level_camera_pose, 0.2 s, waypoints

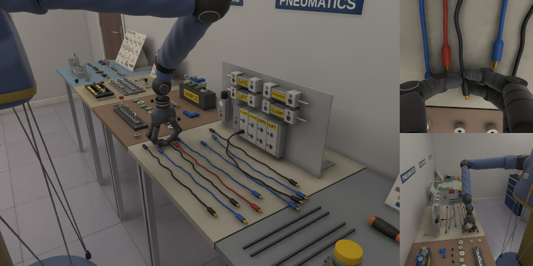R -168 633 1217, -3 100 5, -85 0 -53, 7, tips 0 -19 158, 15 5 160, -15 16 160. Base. Camera 639, -1 43 90, 100 3 0
R458658554497600505415500447007t500500500i500500500m500500500 B500500500

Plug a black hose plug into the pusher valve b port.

R459652553497600505414500449000t500507497i500495497m500494497
